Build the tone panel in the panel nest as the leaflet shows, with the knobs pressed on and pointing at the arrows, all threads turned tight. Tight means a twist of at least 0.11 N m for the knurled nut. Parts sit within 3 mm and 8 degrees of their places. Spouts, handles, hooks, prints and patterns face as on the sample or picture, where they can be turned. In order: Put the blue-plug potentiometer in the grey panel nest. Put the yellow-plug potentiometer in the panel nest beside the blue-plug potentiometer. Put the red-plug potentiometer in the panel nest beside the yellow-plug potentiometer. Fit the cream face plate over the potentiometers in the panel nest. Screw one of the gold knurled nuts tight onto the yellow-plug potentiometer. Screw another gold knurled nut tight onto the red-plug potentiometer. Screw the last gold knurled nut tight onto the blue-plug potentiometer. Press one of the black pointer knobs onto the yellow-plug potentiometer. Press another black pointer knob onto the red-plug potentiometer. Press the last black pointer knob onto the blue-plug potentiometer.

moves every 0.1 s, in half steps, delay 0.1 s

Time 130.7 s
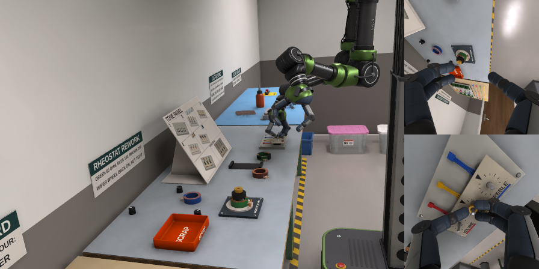C516 R581632683500600500592500540011t500485629i512513631m488513631e676550713 L564581552459587472582523448056t500537634i512464636m488464636e649551610

hold
R502498501500494500500
R502496501500464500500
R502494501500432500500
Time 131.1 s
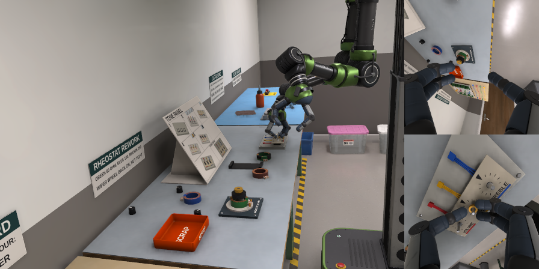C516 R581631683500600501591500541013t500484629i512514631m488514631e676550713 L564581552459587472582523448056t500537634i512464636m488464636e649551610

R503492499498406499500
R503492499498386499500
R503494499497372501500
R500494500497360501500
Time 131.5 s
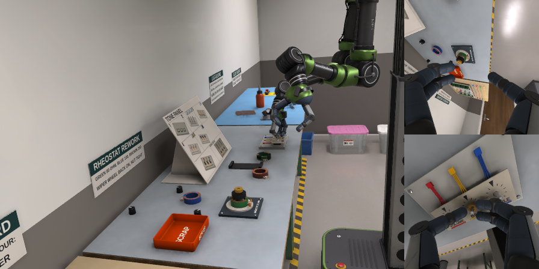C516 R581631683501600501556498583013t500484629i512514631m488514631e673550714 L564581552459587472582523448056t500537634i512464636m488464636e649551610

R500496500497356501500
R500496500498354499500
R502498501498352499500
R504498502500352500500
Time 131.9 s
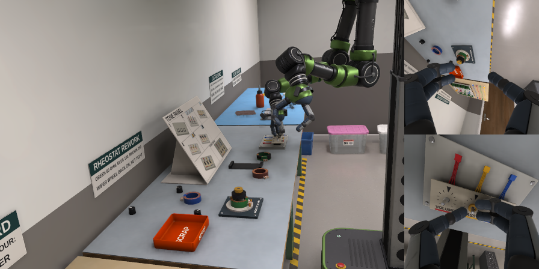C516 R581630683500600500475499597013t500484629i512514631m488514631e660547712 L564581552459587472582523448056t500537634i512464636m488464636e649551610

R505498503500352500500
R505498503501354498500
R504498502501354498500
R504498502501354498500
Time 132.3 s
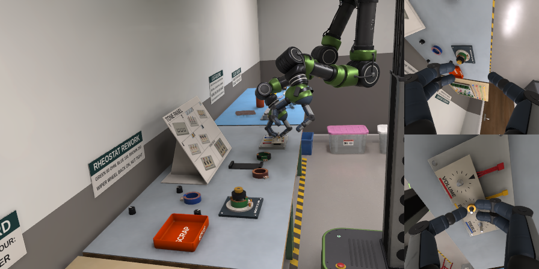C516 R581630683499600500410499544013t500484629i512514631m488514631e645541708 L564581552459587472582523448056t500537634i512464636m488464636e649551610

R504498502501352498500
R503498504503354499500
R504498502503354499500
R502498501502354501500
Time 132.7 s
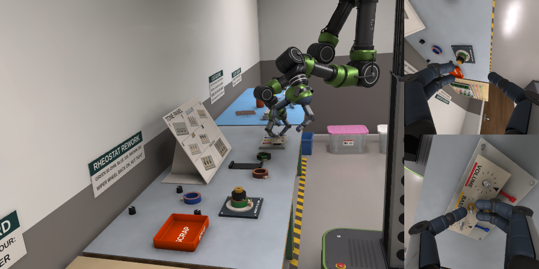C516 R581630684500600500408500460013t500484629i512514631m488514631e639537702 L564581551459587472582523448056t500537634i512464636m488464636e649551610

R502498501500352500500
R503498504500352500500
R503498504502354501500
R503498504502354501500
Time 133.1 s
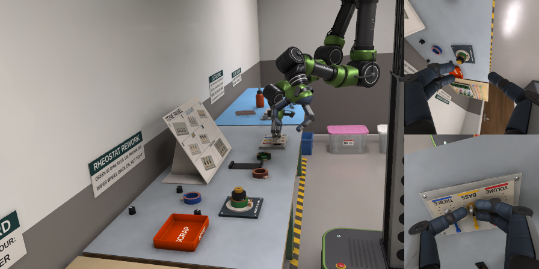C516 R581630683500600499482499402013t500484629i512514631m488514631e651542700 L564581551459587472582523448056t500537634i512464636m488464636e649551610

R502498501502354501500
R502498501502354501500
R502500501499354502500
R502502501499354502500
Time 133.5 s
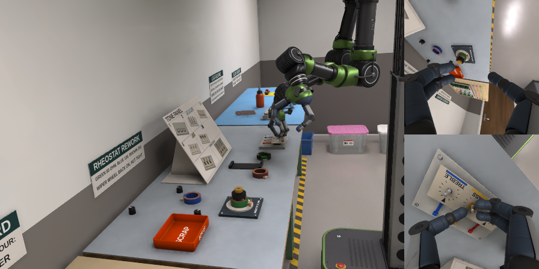C516 R581630683501600500554499416013t500484629i512514631m488514631e662547704 L564581552459587472582523448056t500537634i512464636m488464636e649551610

R502502501499356502500
R500504500498370504500
R500504500498384504500
R500504500496404503500
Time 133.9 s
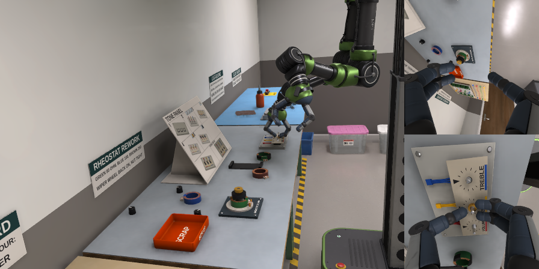C516 R581631683501600501600499490013t500484629i512514631m488514631e675550712 L564581552459587472582523448056t500537634i512464636m488464636e649551610

R499502502499438502500
R501500503499470502500
R502500501
hold
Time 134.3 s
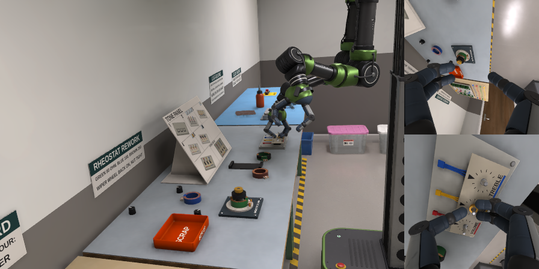C516 R581631683500600501598500518013t500484629i512514631m488514631e676550713 L564581552459587472582523448056t500537634i512464636m488464636e649551610

hold
hold
hold
R503498504
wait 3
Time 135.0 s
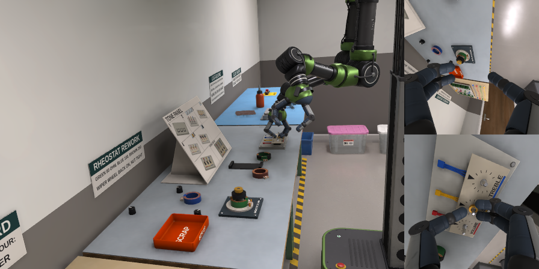C516 R581632683500600500598500518013t500484629i512514631m488514631e676550713 L564581552459587472582523448056t500537634i512464636m488464636e649551610

Rt500501500i500498500m500498500
Rt500505500i500495500m500495500
Ri500495500m500495500
Rt500505501i500495500m500495500
Rt500505500i500495499m500495499
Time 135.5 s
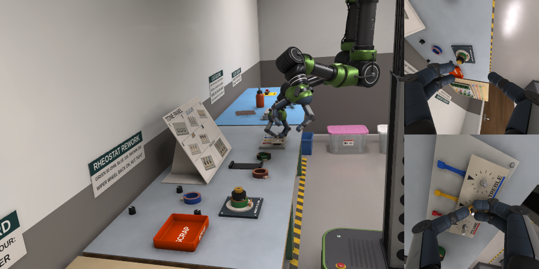C516 R581632683500600500598500518005t500488629i512510631m488510631e676550713 L564581552459587472582523448056t500537634i512464636m488464636e649551610

Rt500500499i500499499m500499499
Rt500502498i500499499m500497498
Rt500503498i500499499m500496497
Rm500497498
Rt500502499
Rm500496498
Rt500503499i500498499
hold
R504500502500524500500
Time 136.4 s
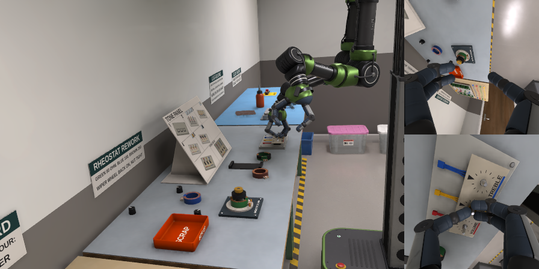C516 R581631683500600500598500518000t500491628i512507630m488510631e676550713 L564581552459587472582523448056t500537634i512464636m488464636e649551610

R504500502500556500500
R504500502500586500500
R504500502500608500500t500503498i500498499m500495497
R503500504500628500500
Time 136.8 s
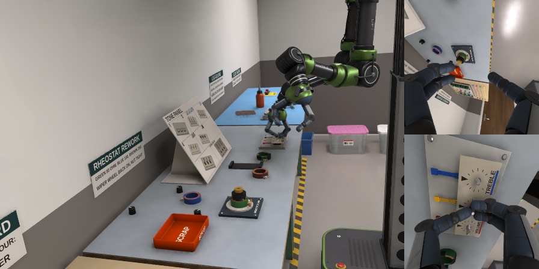C516 R581631683501600500600499493000t500491628i512507630m488510631e675550712 L564581552459587472582523448056t500537634i512464636m488464636e649551610

R501500503502640501500t500504498i500497499m500494497
R501500503502646501500
R501500503502648501500
R503500504502648501500
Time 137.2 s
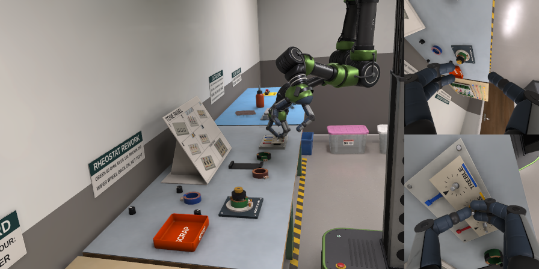C516 R581631684500600499557499418000t500492628i512506630m488510631e663547705 L564581551459587472582523448056t500537634i512464636m488464636e649551610

R504500502503648499500
R504500502501646498500
R504500500501646498500
R504500500498646499500
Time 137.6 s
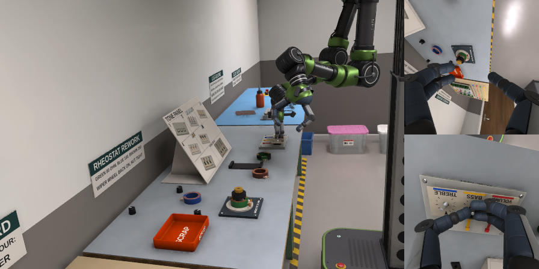C516 R581631684499600500475500403000t500492628i512506630m488510631e648541699 L564581551459587472582523448056t500537634i512464636m488464636e649551610

R504500500498648499500
R504500500498648499500
R504500500498648499500
R504500500498648499500
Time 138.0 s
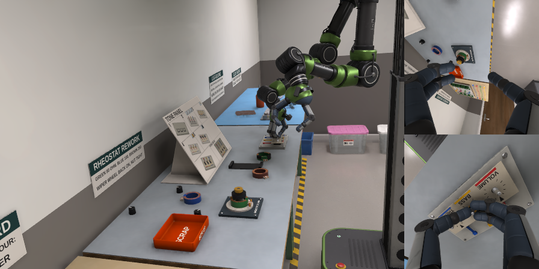C516 R581631684499600501415499447000t500492628i512506630m488510632e640537700 L564581551459587472582523448056t500537634i512464636m488464636e649551610

R504500500496648498500
R503500499496648500500
R503500499497648501500
R503500499497648501500
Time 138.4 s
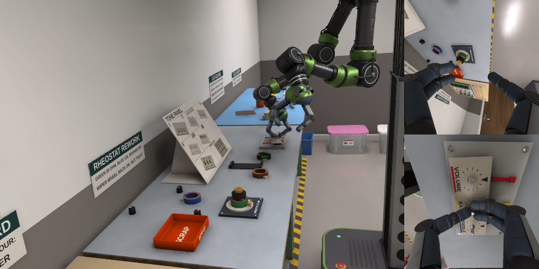C516 R581631683500600501404499530000t500492628i512506630m488510632e641538706 L564581551459587472582523448056t500537634i512464636m488464636e649551610

R502500501497648501500
R502502501496648503500
R502502501496650503500
R502500501498650504500
